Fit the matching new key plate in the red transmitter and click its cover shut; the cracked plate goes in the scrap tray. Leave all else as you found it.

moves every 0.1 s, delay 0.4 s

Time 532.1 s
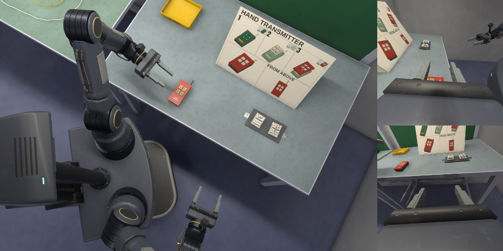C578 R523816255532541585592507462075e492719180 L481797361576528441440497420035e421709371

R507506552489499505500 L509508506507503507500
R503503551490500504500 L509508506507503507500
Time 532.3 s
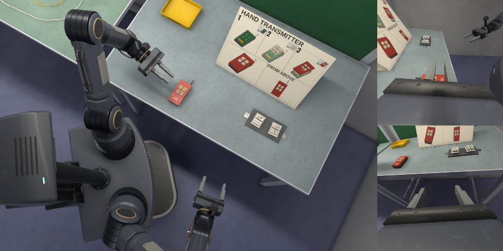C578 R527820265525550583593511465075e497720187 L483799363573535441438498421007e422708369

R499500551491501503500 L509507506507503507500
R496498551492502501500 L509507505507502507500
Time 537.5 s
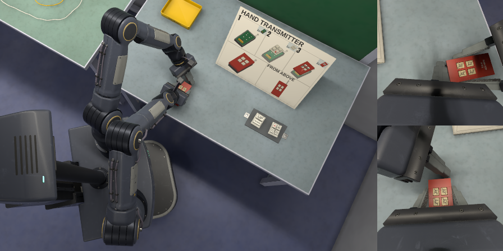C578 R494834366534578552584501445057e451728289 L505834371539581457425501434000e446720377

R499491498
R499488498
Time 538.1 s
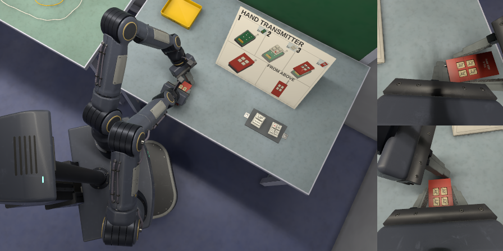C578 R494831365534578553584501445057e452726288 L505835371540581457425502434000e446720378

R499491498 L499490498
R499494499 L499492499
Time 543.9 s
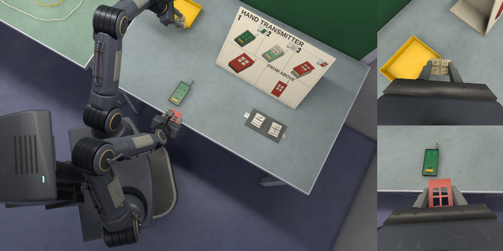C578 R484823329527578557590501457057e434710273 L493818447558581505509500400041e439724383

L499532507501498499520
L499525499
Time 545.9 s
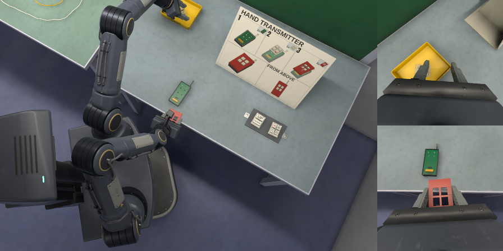C578 R484823329527578557590501457057e434710273 L501817445558581510517501401055e442722381

L522499448500506500500
L523499450500506500500
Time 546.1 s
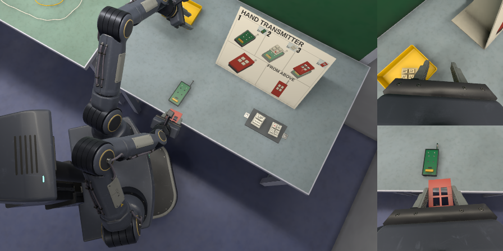C578 R484823329527578557590501457057e434710273 L506817434559581508512501401055e442718377

L525499451500506501500
L526499451500506500500
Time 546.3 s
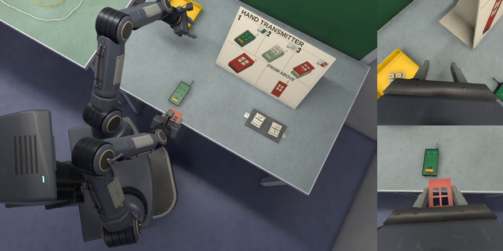C578 R484823329527578557590501457057e434710273 L510817422559581504506500400055e442715374

L528499452500506500500
L529499454500506500500
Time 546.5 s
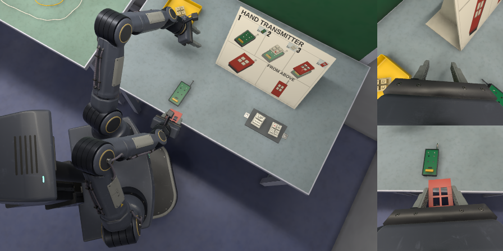C578 R484823329527578557590501457057e434710273 L515817411559581502502501400055e443713371

L531499453499507500500
L531498454500507500500
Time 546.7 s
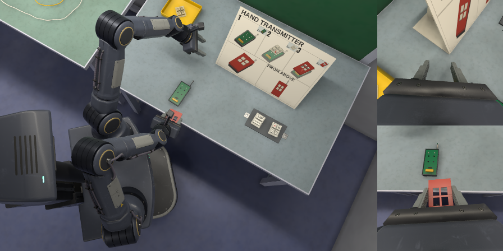C578 R484823329527578557590501457057e434710273 L521817400559581499498501400055e445711368

L532498456500506500500
L534499456500506500500
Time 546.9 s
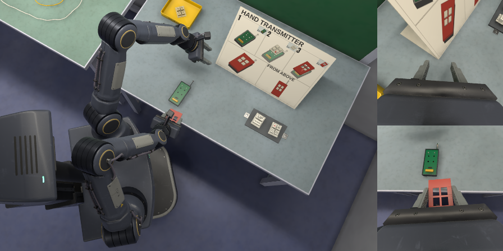C578 R484823329527578557590501457057e434710273 L528817390559581497493501400055e448711366

L535499458500506500500
L536499458500506500500
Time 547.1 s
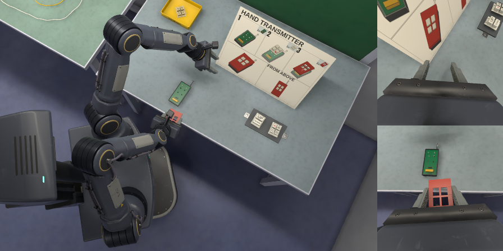C578 R484823329527578557590501457057e434710273 L535817381558581493488501401055e453711363

L536498460500506500500
L536498461500506500500
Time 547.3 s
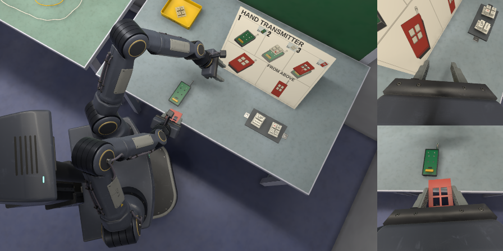C578 R484823329527578557590501457057e434710273 L542817371558581490483500401055e458711359

L537499461500506500500
L538499461500506500500e527514478
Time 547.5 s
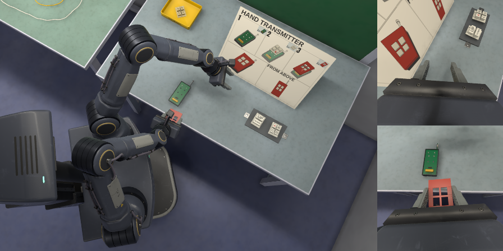C578 R484823329527578557590501457057e434710273 L550817362557581488478500402055e465712354

L539499460500506500500
L539499460500506499500
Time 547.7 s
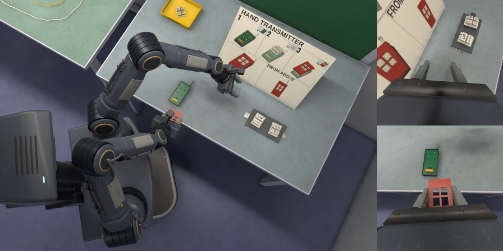C578 R484823329527578557590501457057e434710273 L558817353556581485474500403055e471714349

L538499461500506499500
L538499462501506500500
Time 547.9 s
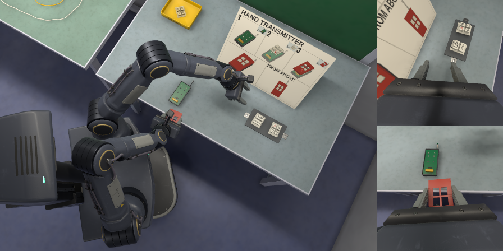C578 R484823329527578557590501457057e434710273 L567817345555582482469500405055e477717344

L536500463501506500500
L530506468500505499500
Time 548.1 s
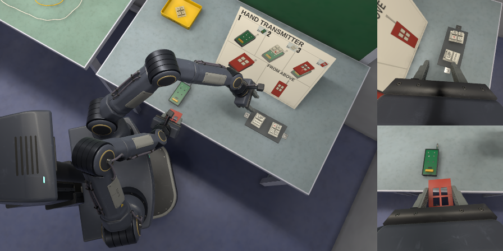C578 R484823329527578557590501457057e434710273 L576817336554581480465500406055e482721338

L520512479500503499500
L511512488
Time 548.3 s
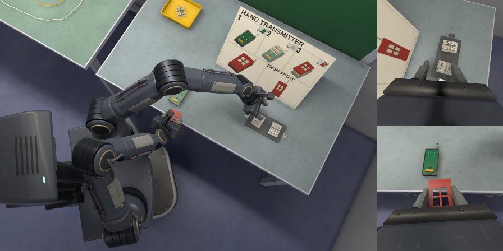C578 R484823329527578557590501457057e434710273 L584817328553582477461500408055e488725332

L503507496
L499502500
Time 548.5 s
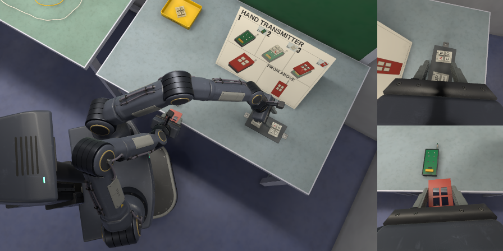C578 R484823329527578557590501457057e434710273 L591818320552582475457500410055e493731327

hold
hold
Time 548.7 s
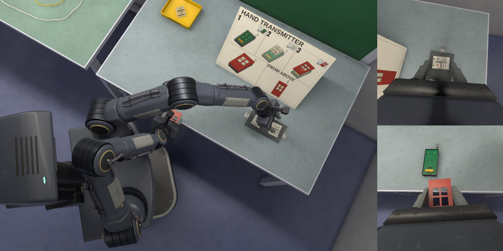C578 R484823329527578557590501457057e434710273 L594821317552582475456500410055e495735325

hold
hold
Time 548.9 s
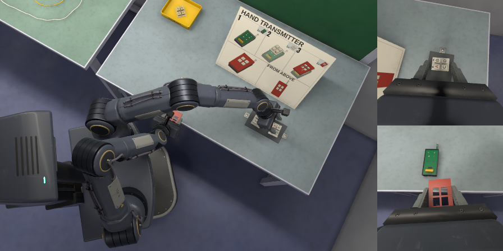C578 R484823329527578557590501457057e434710273 L594822317552582475456501410055e495736325

L502505497
L504511495499501500500
L505517494
L505519494
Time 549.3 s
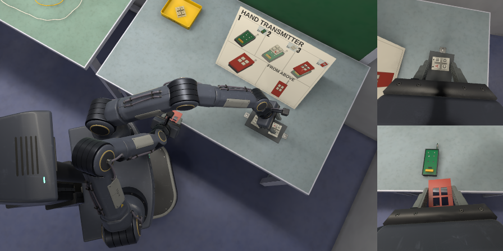C578 R484823329527578557590501457057e434710273 L594822317552581475456501410055e495735326

L503513496
L500506498500500500460
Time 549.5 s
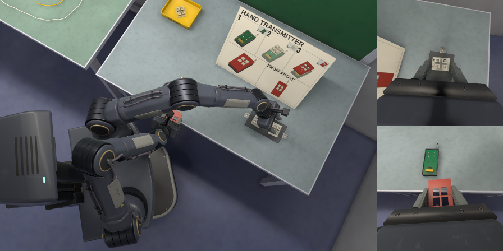C578 R484823329527578557590501457057e434710273 L595824317552581475456500410055e496738326

L499502499500500500460
L499501499500500499460
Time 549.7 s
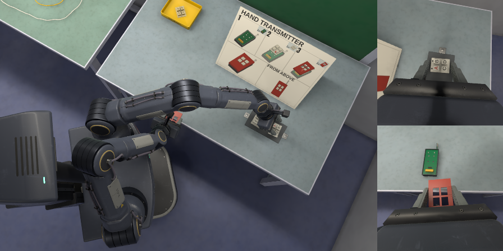C578 R484823329527578557590501457057e434710273 L596828316552581474455499411055e498742325

L499500500500500499460
L499499500500500500460
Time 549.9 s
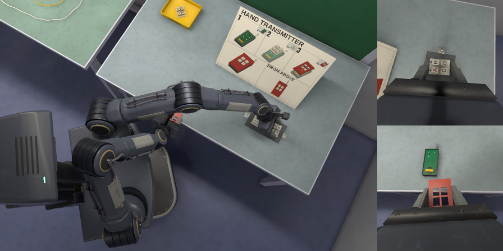C578 R484823329527578557590501457057e434710273 L597831315552581474455500411055e499743325

hold
hold
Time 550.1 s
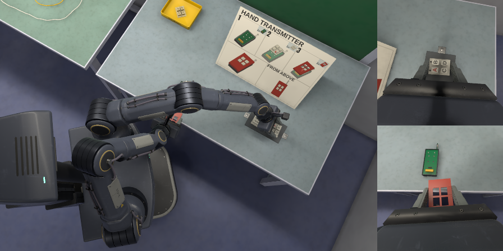C578 R484823329527578557590501457057e434710273 L597831315552581473455500411045e499743325

hold
hold
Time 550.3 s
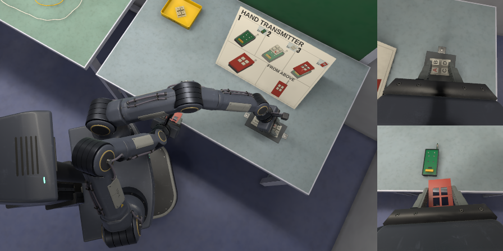C578 R484823329527578557590501457057e434710273 L597831315552581473455500411041e499743326

L499489499
L496478501
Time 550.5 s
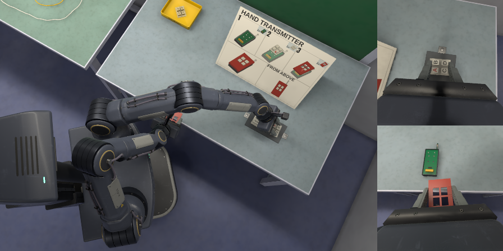C578 R484823329527578557590501457057e434710273 L597831315552581473455500411041e499743325

L482474507
L468476513500501500500
L457485518500502500500
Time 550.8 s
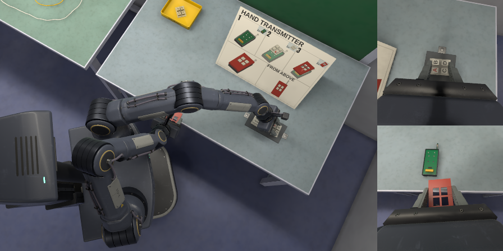C578 R484823329527578557590501457057e434710273 L597830315552581473455500411041e498742325

L452495520
L449499522500502501500
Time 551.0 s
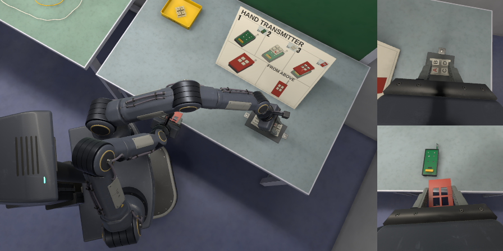C578 R484823329527578557590501457057e434710273 L594824317552581474455500411041e495736326

L449499521500502501500
L450499521500502500500
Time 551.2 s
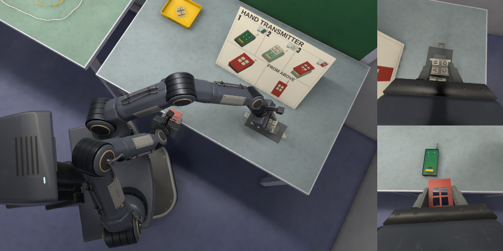C578 R484822329527578557590501457057e434710273 L585821321552581473454500411041e490728331

L450500521500502500500
L451499521500502501500
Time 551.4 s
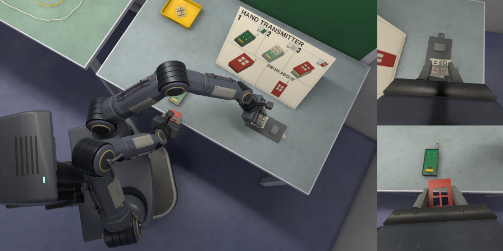C578 R484823329527578557590501457057e434710273 L574821326552581472453500412041e483722338

L450499521500502501500
L449499521500502500500
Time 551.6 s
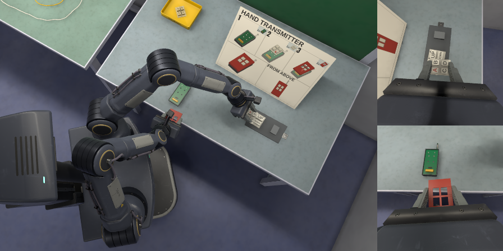C578 R484823329527578557590501457057e434710273 L563821331552581472452500412041e477718346

L451499521500502500500
L451499521
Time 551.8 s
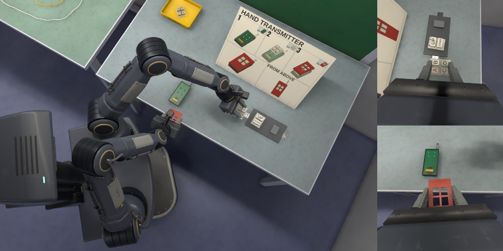C578 R484823329527578557590501457057e434710273 L552821336551581471451500413041e469715352

L451500521500502501500
L451499520
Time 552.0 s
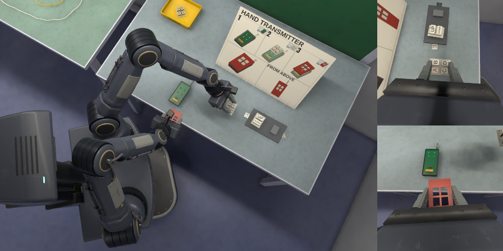C578 R484823329527578557590501457057e434710273 L541820341551581471450500414041e461712358

L451499520500502500500
L450499521500502500500
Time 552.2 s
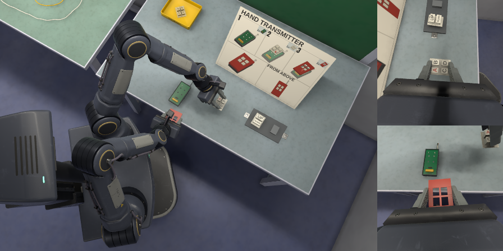C578 R484823329527578557590501457057e434710273 L530820346550581470449500414041e453710362

L450500521
L452501520500502501500
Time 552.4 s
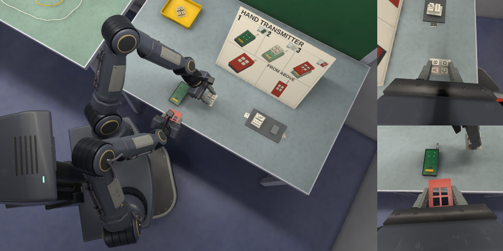C578 R484823329527578557590501457057e434710273 L520820350550581470448500415041e445709364

L454502519e477497501
L467508513e487503507
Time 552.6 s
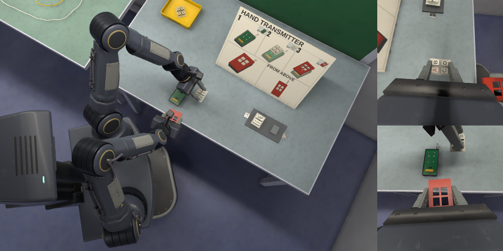C578 R484823329527578557590501457057e434710273 L508820356550581469446500416041e437707365

L481514508500501500500e497508511
L492512503e502508509
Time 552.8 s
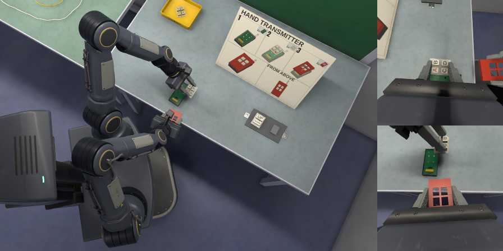C578 R484823329527578557590501457057e434710273 L498820360549581468445500416041e431705365

L497506501
L500501499
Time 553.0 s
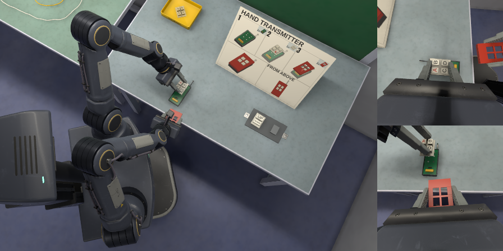C578 R484822329527578557590501457057e434710273 L490822364549581468445500417041e428705366

L500500499
hold
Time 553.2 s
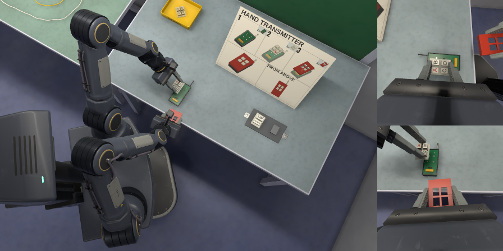C578 R484823329527578557590501457057e434710273 L488825365548581467444500417041e428707368

hold
hold
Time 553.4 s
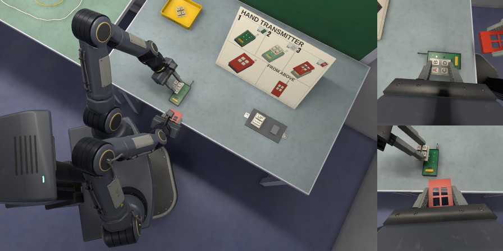C578 R484823329527578557590501457057e434710273 L488826365548581467444500417041e428708369

L504501495
L509504492
L511506490
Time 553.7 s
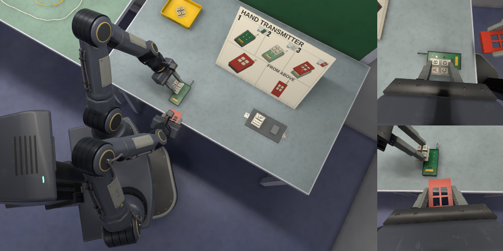C578 R484823329527578557590501457057e434710273 L488826365548581467444500417041e428708369

L510506491500499499500
L506506495
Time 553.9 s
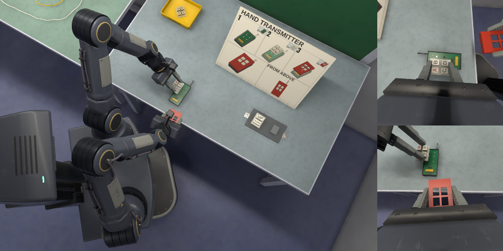C578 R484823329527578557590501457057e434710273 L489826364548581467444500417041e429708369

L501506498500500500500
L500505499
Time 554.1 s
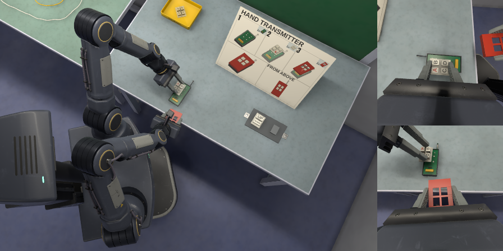C578 R484823329527578557590501457057e434710273 L491828362548581467444500417041e431709370

L499504499500500500514
L499503499
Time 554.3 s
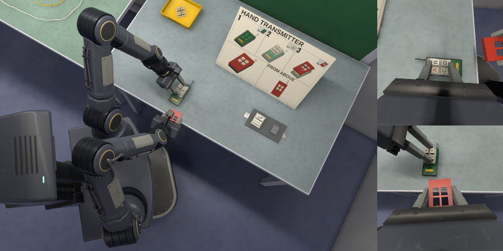C578 R484823329527578557590501457057e434710273 L493829361549581468445500417041e432711372

L499502499
L500501499
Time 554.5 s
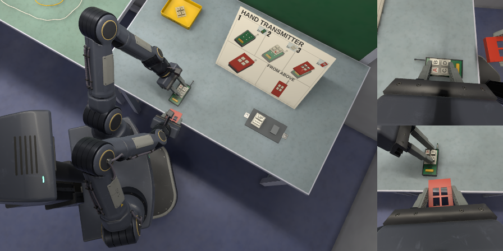C578 R484823329527578557590501457057e434710273 L493830361549581467445500417041e432712373

hold
hold
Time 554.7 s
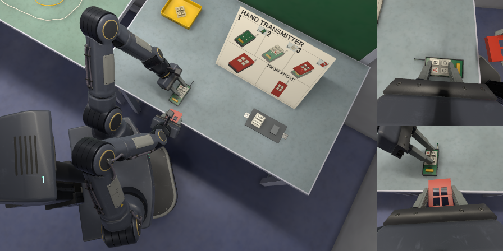C578 R484823329527578557590501457057e434710273 L493831361549581467445500417041e432713374

hold
hold
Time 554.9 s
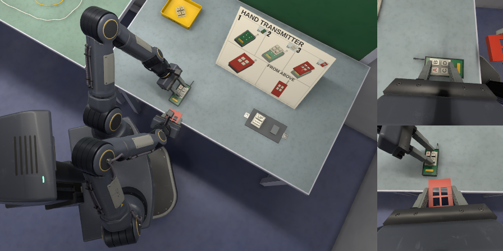C578 R484823329527578557590501457057e434710273 L493832361549581467445500417055e432713374

L498489499
L495478501500499500500
L481475507500494500500
R500500500 L465477514500490500500
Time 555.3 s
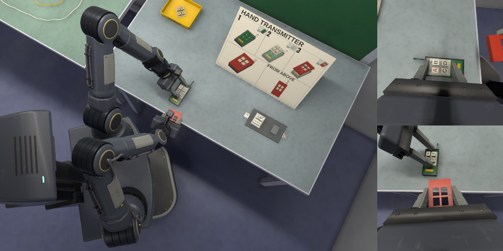C578 R484823329527578557590501457057e434710273 L493832361549581468445500417055e433713374

R502500510500501499500 L456480519500488500500
R505501522501502499500 L453483520500487500500
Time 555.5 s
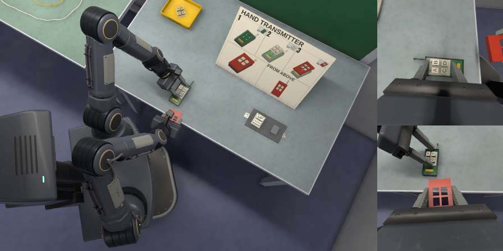C578 R484823329527578557590501457057e434710273 L493829361549581468445500416055e431709370

R510502536502504500500 L453484520500487500500
R513503546502505500500 L457485518500488500500
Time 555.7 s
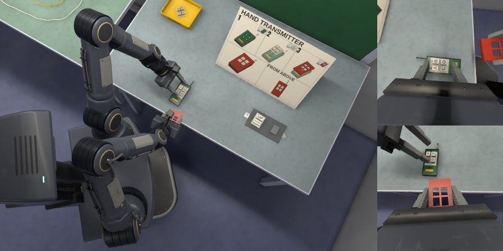C578 R484823329527578557590501457057e434710273 L487824364551581471450500413055e425704365

R514504552502506499500 L464488515500490500500
R514504552503506499500 L475492510500493500500
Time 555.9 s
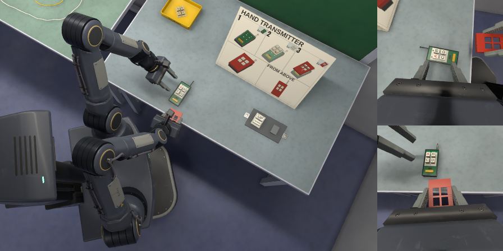C578 R485823332528578557590500456057e435712275 L477819368553581476459500409055e420700358

R512506544503505499500 L488496505500496501500
R510508535502504499500 L496498501
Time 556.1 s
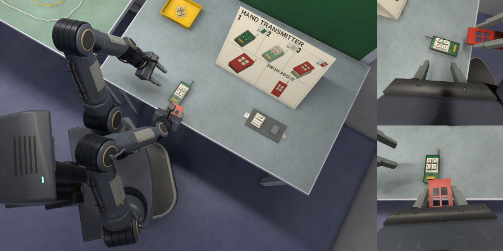C578 R487824341530577557588501453057e439715279 L467816373556581481468500405055e417698353

R505508519
R501506506
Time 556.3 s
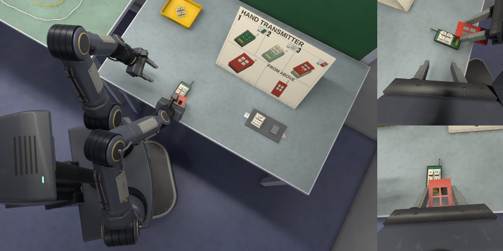C578 R491825353533576556586501449057e442720283 L460814376557581485475500403055e416696350

R499503500
hold
